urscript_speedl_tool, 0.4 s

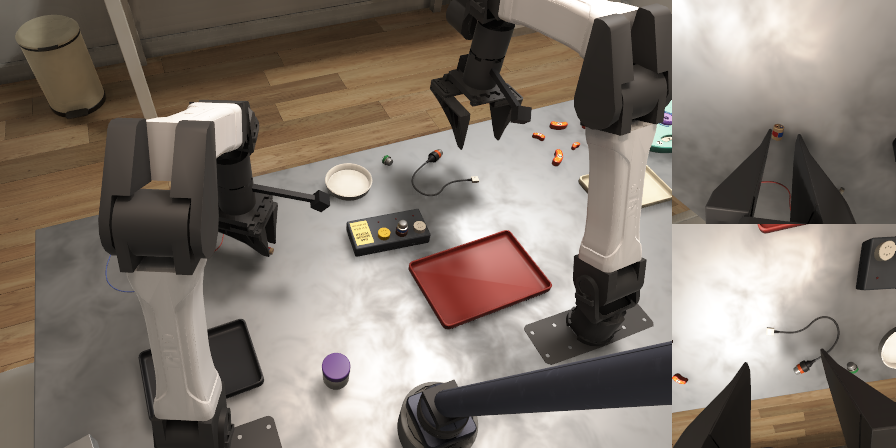R 260 604 703, -4 100 -3, -92 -5 -38, 75. L -106 690 529, -1 100 -3, -28 -3 -96, 26. Camera 719, 1 77 64, 100 -1 0

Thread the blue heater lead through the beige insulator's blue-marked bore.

speedl(in_tool([0.007, 0.183, 0.012, -0.07, -0.21, -0.46]), a=5) # right
rq_move(0) # right
speedl(in_tool([-0.106, 0.017, -0.099, 0.04, -0.01, 0.54]), a=5) # left
rq_move(165) # left
